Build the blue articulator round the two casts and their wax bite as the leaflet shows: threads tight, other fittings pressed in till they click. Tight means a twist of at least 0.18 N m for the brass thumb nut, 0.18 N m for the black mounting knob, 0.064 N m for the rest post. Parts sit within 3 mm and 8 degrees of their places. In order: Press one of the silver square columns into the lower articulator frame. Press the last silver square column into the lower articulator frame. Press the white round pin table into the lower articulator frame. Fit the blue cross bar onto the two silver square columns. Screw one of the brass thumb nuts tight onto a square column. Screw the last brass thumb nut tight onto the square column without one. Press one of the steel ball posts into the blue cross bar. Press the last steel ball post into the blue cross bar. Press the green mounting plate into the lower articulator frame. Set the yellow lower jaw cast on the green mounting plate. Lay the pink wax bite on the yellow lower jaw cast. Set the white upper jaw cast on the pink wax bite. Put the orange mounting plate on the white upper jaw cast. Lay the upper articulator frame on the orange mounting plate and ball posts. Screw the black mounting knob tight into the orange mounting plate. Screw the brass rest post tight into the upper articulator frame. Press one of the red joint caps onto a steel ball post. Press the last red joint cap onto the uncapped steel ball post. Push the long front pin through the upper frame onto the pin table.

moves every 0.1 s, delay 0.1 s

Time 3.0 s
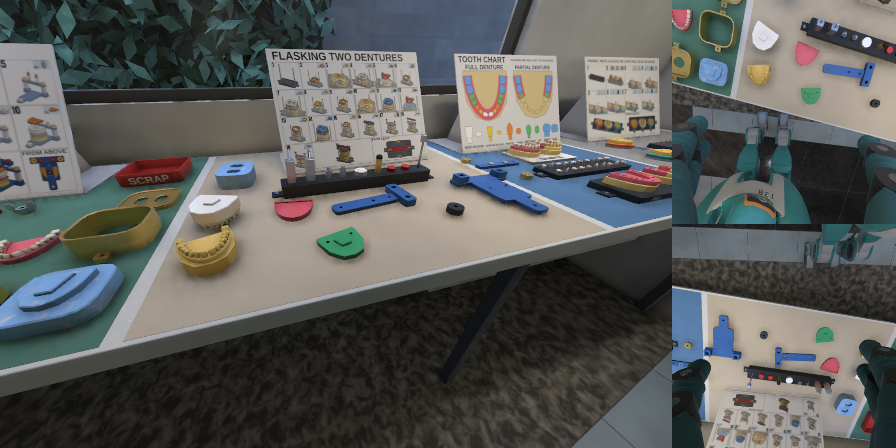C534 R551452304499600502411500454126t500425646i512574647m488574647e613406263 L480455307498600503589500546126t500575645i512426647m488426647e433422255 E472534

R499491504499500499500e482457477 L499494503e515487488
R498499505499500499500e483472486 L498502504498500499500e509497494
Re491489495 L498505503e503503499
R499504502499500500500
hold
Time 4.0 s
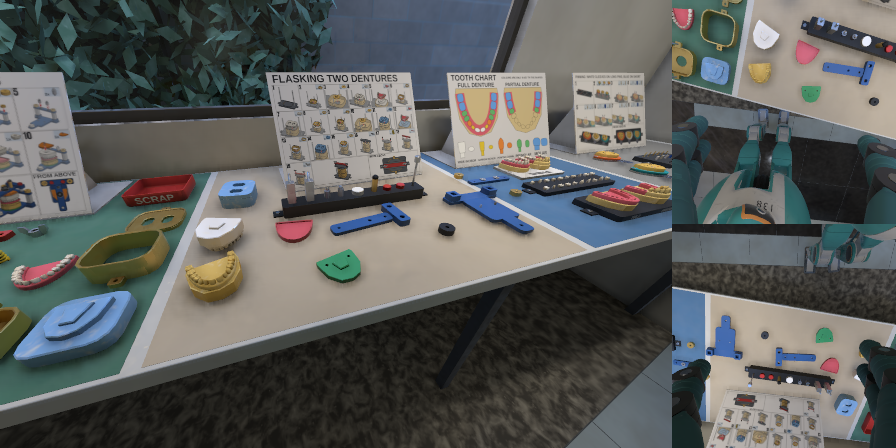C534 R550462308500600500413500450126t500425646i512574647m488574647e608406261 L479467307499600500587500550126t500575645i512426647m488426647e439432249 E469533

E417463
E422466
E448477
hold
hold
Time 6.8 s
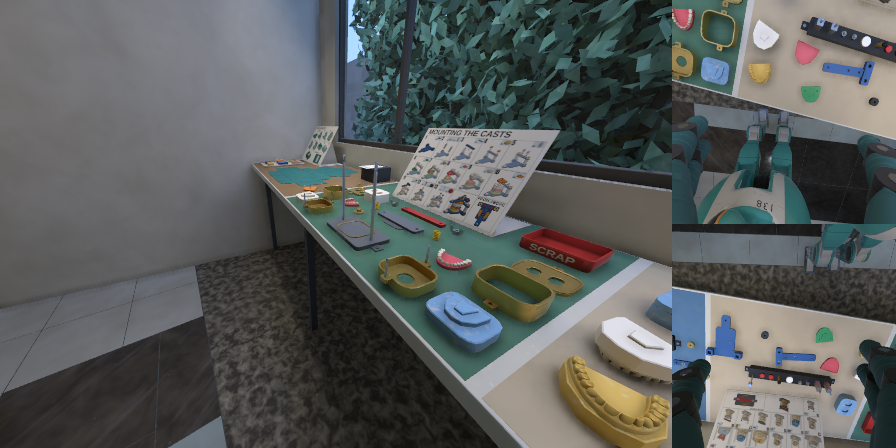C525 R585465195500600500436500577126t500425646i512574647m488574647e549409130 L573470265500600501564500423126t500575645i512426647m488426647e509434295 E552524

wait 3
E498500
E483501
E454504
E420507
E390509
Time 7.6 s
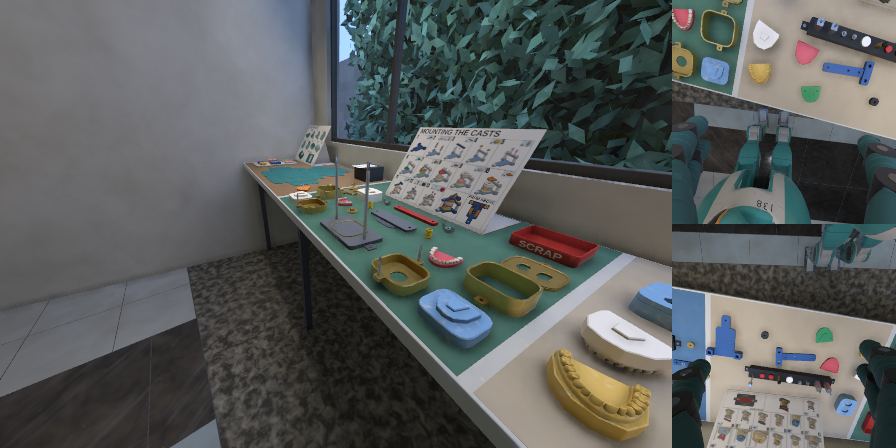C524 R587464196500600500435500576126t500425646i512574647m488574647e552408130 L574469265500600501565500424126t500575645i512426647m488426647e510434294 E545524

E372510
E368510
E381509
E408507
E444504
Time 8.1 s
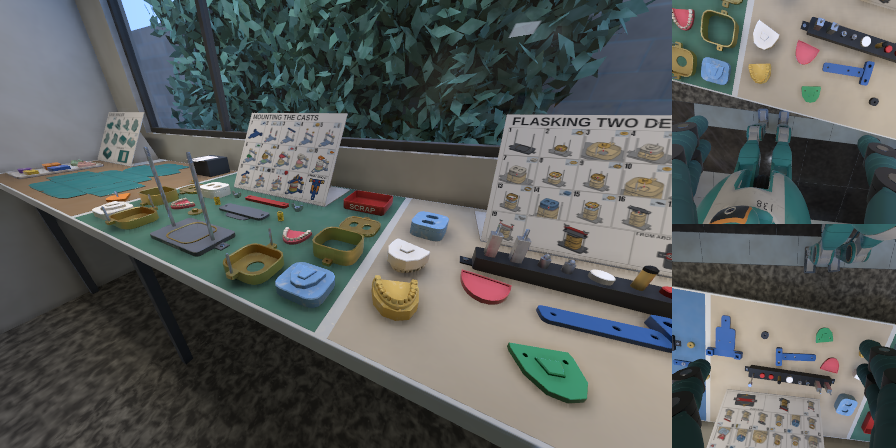C527 R588465250500600500403500526126t500425646i512574647m488574647e597409176 L538470300500600501597500474126t500575645i512426647m488426647e468435287 E508527

hold
hold
hold
hold
hold
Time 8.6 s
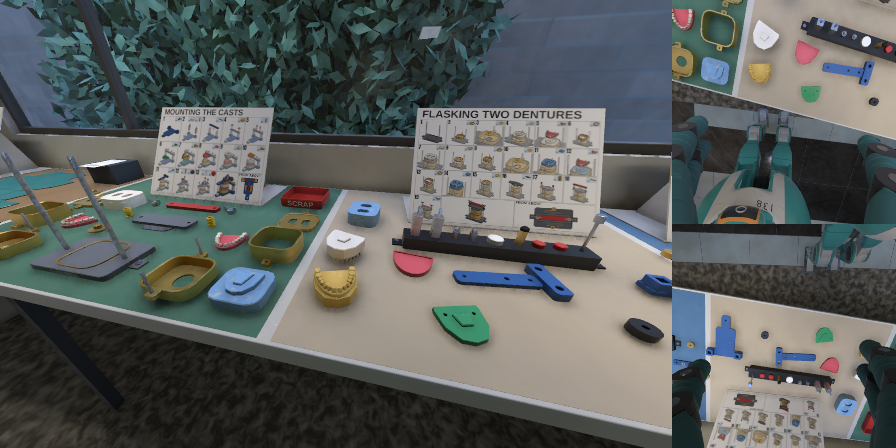C527 R581462274500600500400500499126t500425646i512574647m488574647e609406205 L519467309500600501600500500126t500575645i512426647m488426647e456432278 E500528

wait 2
R501500500
R504500499
R508500498501501500500
R512500498502502501500
R515501497502502501500e510508490
R518503496502502501500e511510489
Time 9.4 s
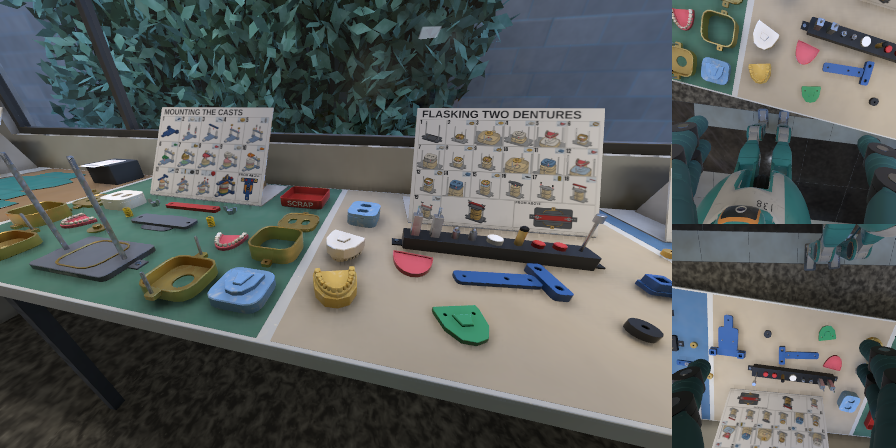C527 R586462273499600502400499501126t500425646i512574647m488574647e613409202 L519467309500600501600500500126t500575645i512426647m488426647e456432278 E500528

R520505495502501502500e514513489
R521506496502501503500e517516490
R520509496502501503500e519518492
R519513496501500502500e519521494
R517515498501498502500e519522496
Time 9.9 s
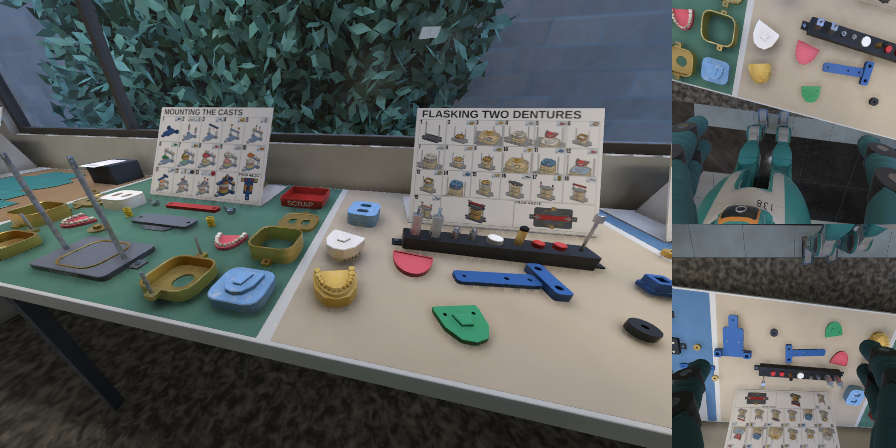C527 R596467271494600506400494503126t500425646i512574647m488574647e622418197 L519467309500600501600500500126t500575645i512426647m488426647e456431278 E500528

R514518500500497503500e519525501
R510519501500496503500e518525503
R505522503499495502500e517525508
R502520505499494501500e516524511
R498521507499493501500e514523515
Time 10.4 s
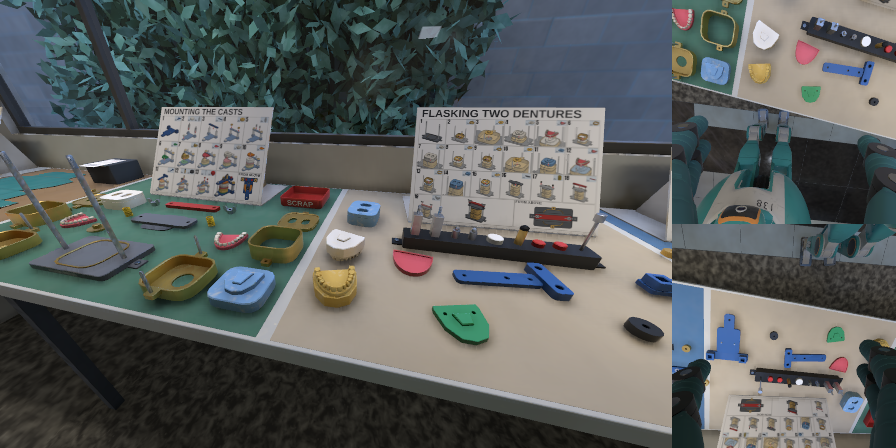C527 R601477273489599505401489494126t500425646i512574647m488574647e632431200 L519467309500600501600500500126t500575645i512426647m488426647e455431278 E500528

R494520508499491500500e511520518
R492519509499490499500e509519521
R490516509499490498500
R488514509499490497500
R489513509499491496500
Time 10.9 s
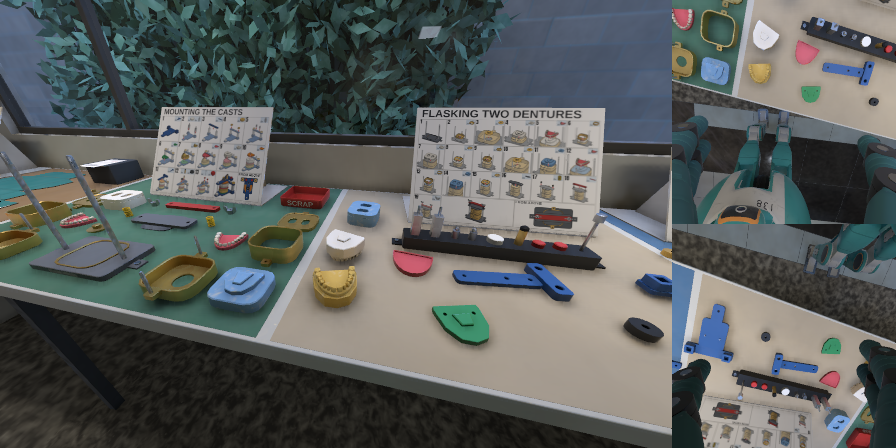C527 R596487277491600501403491476126t500425646i512574647m488574647e636440211 L519467309500600501600500500126t500575645i512426647m488426647e456431278 E500528

R489510509500491496500
R489507507500492496500e499502517
R491505506500493497500e498499514
R492504506500494497500e497498513
R494505504499495497500
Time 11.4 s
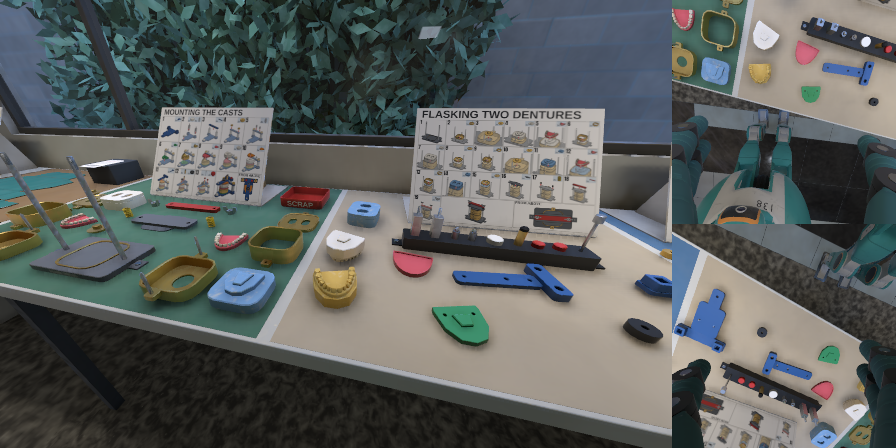C527 R591491281498600500407498463126t500425646i512574647m488574647e635442220 L519467309500600501600500500126t500575645i512426647m488426647e456432278 E500528

R496502503500496498500
R498500501
R499500500500499499500
hold
hold
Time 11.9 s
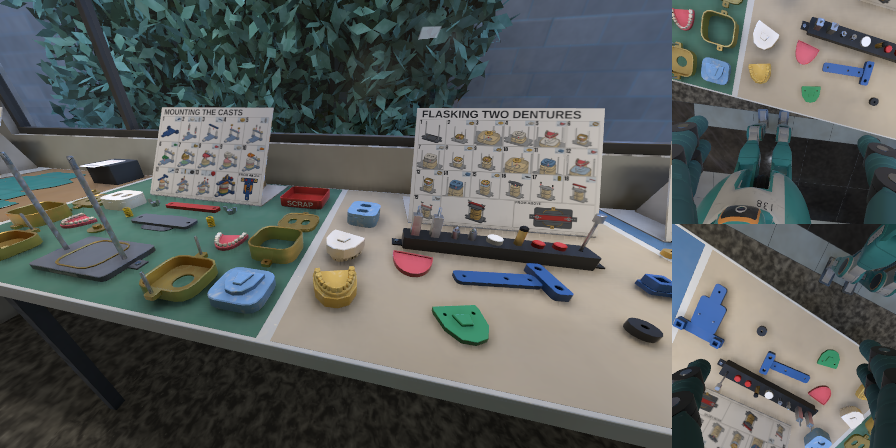C527 R590491282500600500409500459126t500425646i512574647m488574647e635442223 L519467309500600501600500500126t500575645i512426647m488426647e456431278 E500528

hold
hold
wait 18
B500497499
B501491498
B501484496
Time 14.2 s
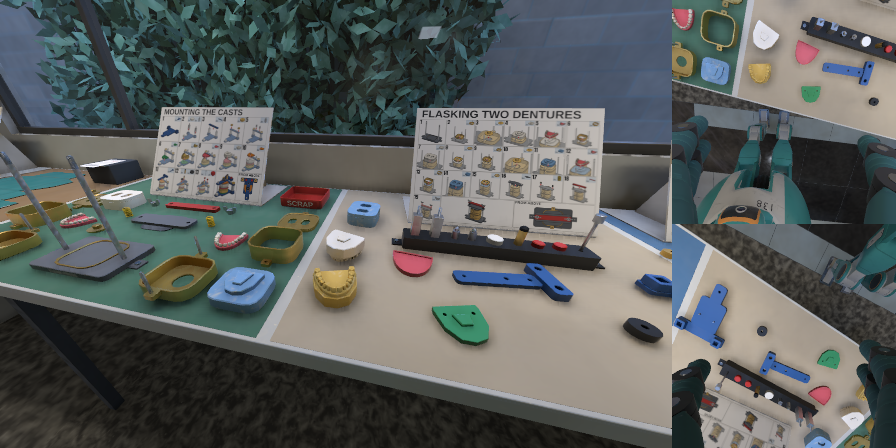C527 R591491282500600500409500459126t500425646i512574647m488574647e637442222 L520467309500600501600500500126t500575645i512426647m488426647e457431278 E500528

B501478494
B502473492
B502469492
B502467491
B502466491
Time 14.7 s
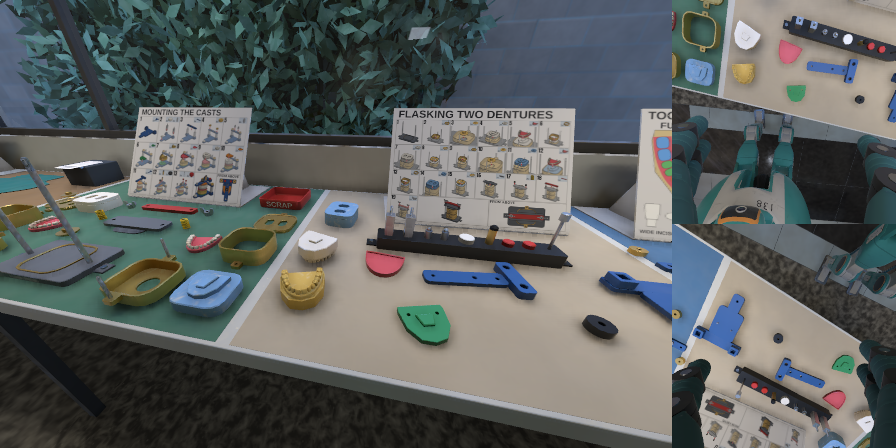C528 R595496284500600500408500461126t500425646i512574647m488574647e640447223 L524472312500600501600500499126t500575645i512426647m488426647e462437282 E500528

B502466491
B502469492
B502473492
B501477493
B501482495
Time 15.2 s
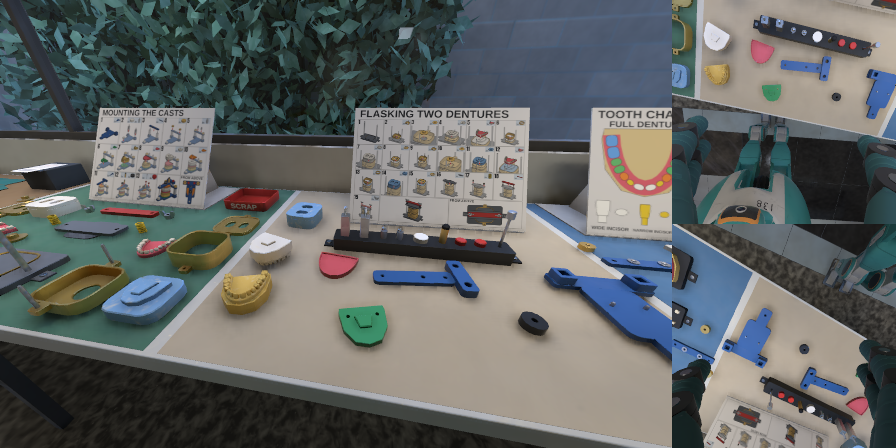C528 R595492282500600500408500462126t500425646i512574647m488574647e639443221 L525468311499600501600501498126t500575645i512426647m488426647e461432282 E500528

B501489497
B500495499
B500496499
B501491498
B503484496
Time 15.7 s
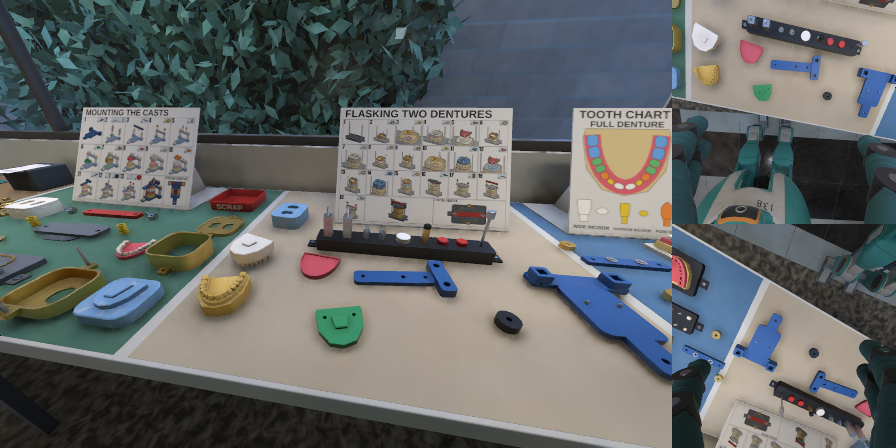C527 R589492283500600500408500460126t500425646i512574647m488574647e635443223 L518468310500600501600500500126t500575645i512426647m488426647e456432280 E500528

B503477494
B504472492
B504468492
B504466491
B504466491
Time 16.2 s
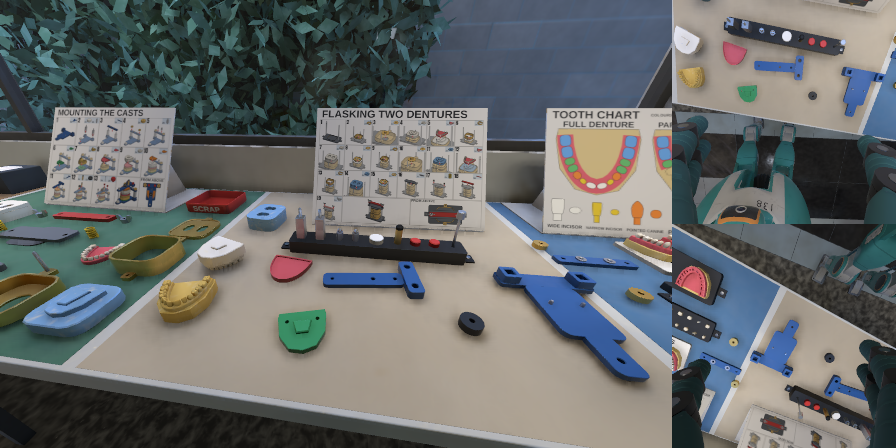C528 R594493282500600500408500460126t500425646i512574647m488574647e641445221 L524469309500600501600500499126t500575645i512426647m488426647e462434279 E500528

B505468491
B505470492
B504473493
B503478494
B502484496
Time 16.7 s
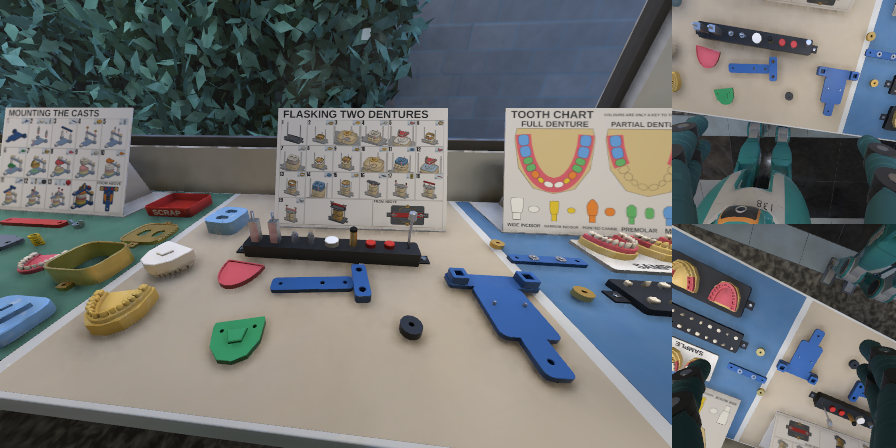C528 R591489277500600500408500460126t500425646i512574647m488574647e636440217 L520465304499600501600501500126t500575645i512426647m488426647e457430274 E500528

B501491498
B500496499
B501495498
B502489497
B504482495
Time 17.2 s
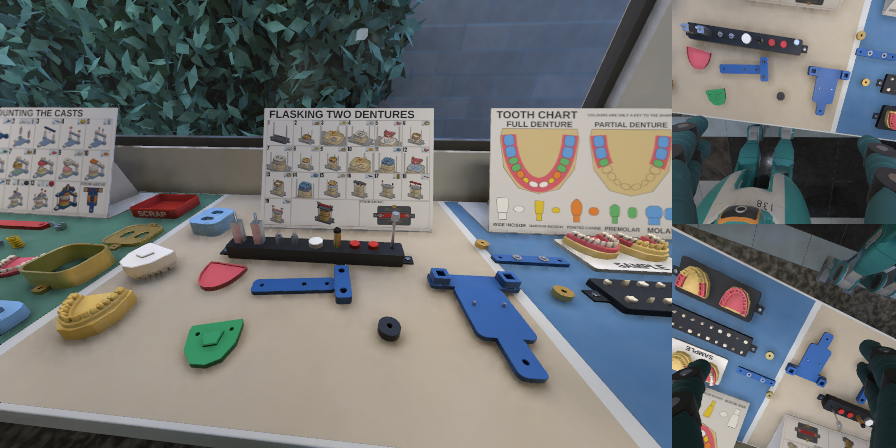C527 R588491279500600500408500461126t500425646i512574647m488574647e634443219 L518467307500600501600500499126t500575645i512426647m488426647e455432278 E500528

B505475493
B506470492
B506467491
B507466490
B507466490
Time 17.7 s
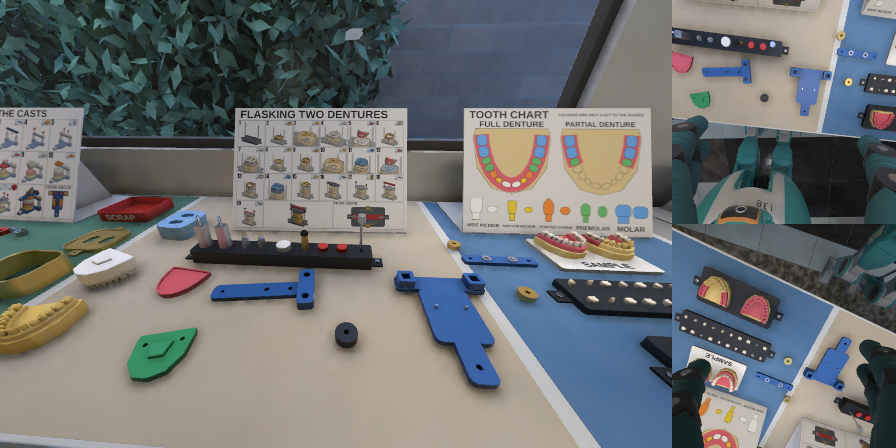C529 R594488280500600500408500460126t500425646i512574647m488574647e640440220 L523465308500600501600500500126t500575645i512426647m488426647e462429278 E500528

B506468491
B505471492
B505475493
B504481494
B503488496
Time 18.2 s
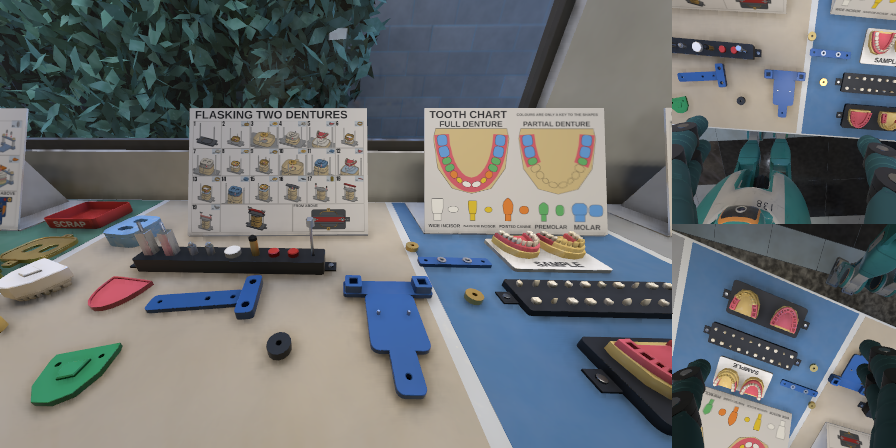C528 R596493281500600500408500460126t500425646i512574647m488574647e641444221 L525469309499600501600501499126t500575645i512426647m488426647e462433279 E500528

B501494499
hold
hold
hold
hold
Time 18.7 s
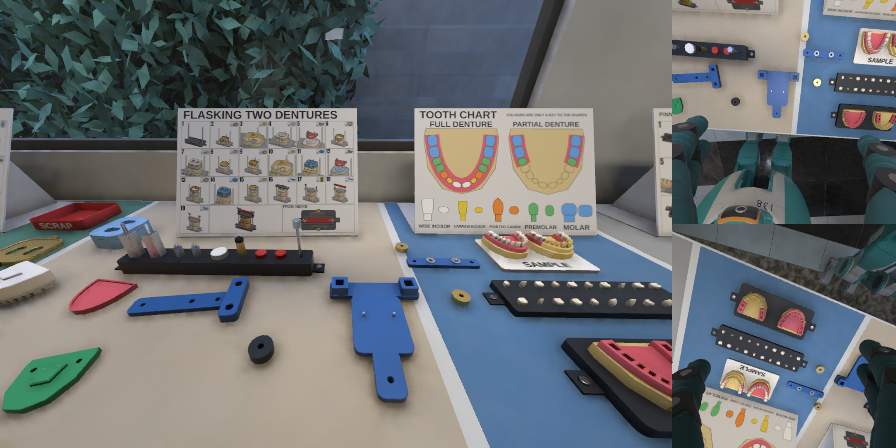C528 R589493280500600500408500461126t500425646i512574647m488574647e633445220 L518469308500600501600500499126t500575645i512426647m488426647e454434278 E500528

hold
hold
hold
L488507502500496500500t500493500i500507500m500507500e485497501
Rt500504500i500496500m500496500 L474516506500491500500t500488500i500512500m500512500e470498503
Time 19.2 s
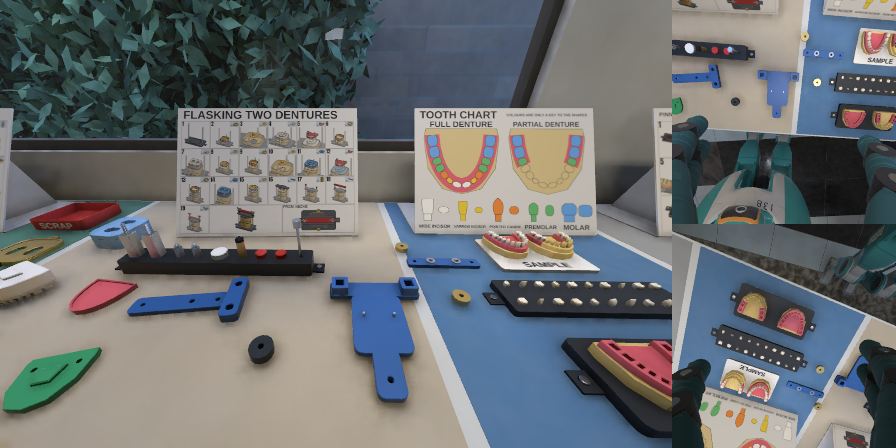C528 R589493280500600500408500460126t500425646i512574647m488574647e633445220 L515471309499600501600501503123t500571646i512431647m488431647e452433279 E500528

Rt500512500i500488500m500488500 L461524509500486500500t500489500i500511500m500511500
L453528510500482500500t500491500i500511500m500511500
Rt500510499i500490499m500490499 L449532511499480500500t500493500i500511500m500511500
Rt500507500i500489500m500489500 L448532512499480499500t500494500i500511500m500511500
Rt500506500i500489500m500489500 L447533512500479500500t500494500i500511500m500511500
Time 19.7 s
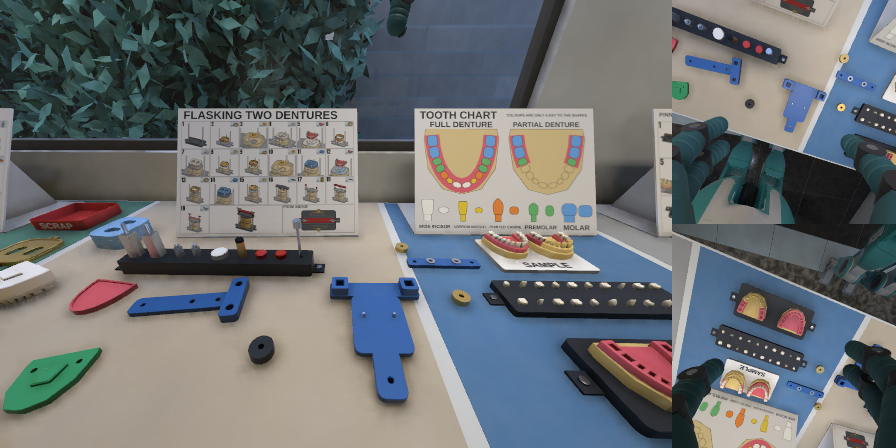C528 R589493280500600500408500461101t500440646i512558647m488558647e633445220 L492486314500600501594500533094t500558646i512447647m488447647e427439281 E500528

Rt500506500i500489500m500489500 L447533512500479500500t500494499i500511497m500511497
Rt500506500i500496500m500496500 L448532512500479500500t500493500i500511493m500511493
Rt500507500i500496500m500496500 L448533512499479500500t500492500i500512487m500512487
Rt500503500i500499500m500499500 L447533512499479500500t500491498i500512487m500512487
Rt500502500i500494500m500494500 L447533511500479500500t500491494i500511491m500511491
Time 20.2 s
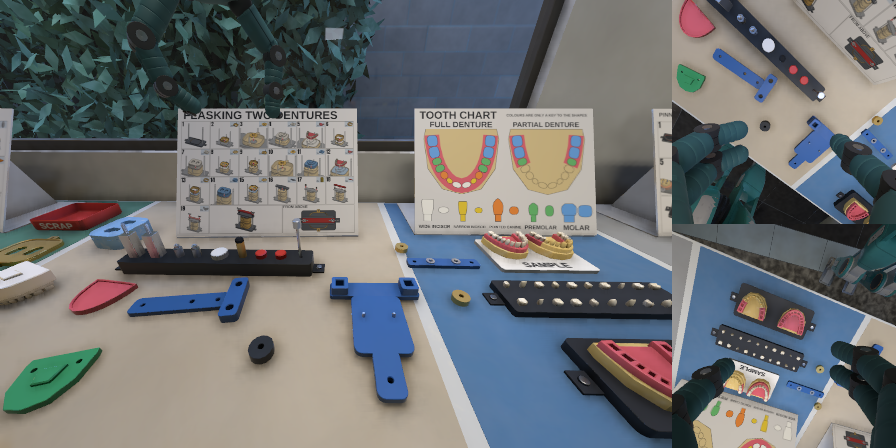C528 R589493280500600500408500460082t500449646i512548647m488548647e633445220 L464504321500600500574500567063t500547645i512466635m488466635e404448276 E500528

Ri500498500m500498500 L447533512500479500500t500491491i500510496m500510496e469512485
Rt500501500 L447533512500479500500t500490487i500502498m500502498
Rt500511500i500493500m500493500 L448533512500479500500t500489489i500504499m500504499
Rt500504500i500501500m500501500 L447533512500479500500t500491493
L447534512500479501500t500493497
